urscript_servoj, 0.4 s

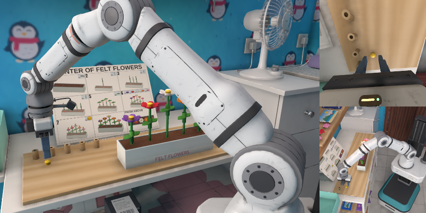R joints 32 45 79 0 55 124, 603 -335 56, 0 0 -100, -42 91 0, 34. Torso joints 395. Base. Camera 269 420 454, -2 -95 -31, -100 2 1
servoj([0.5527, 0.7925, 1.3832, -0.0017, 0.9636, 2.1575])
rq_move(177)
set_torso([0.395])
set_base([0.000, 0.000, 0.0000])

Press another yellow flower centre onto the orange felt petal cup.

servoj([0.5535, 0.8089, 1.3884, -0.0017, 0.9425, 2.1569])
set_base([0.000, 0.000, 0.0003])
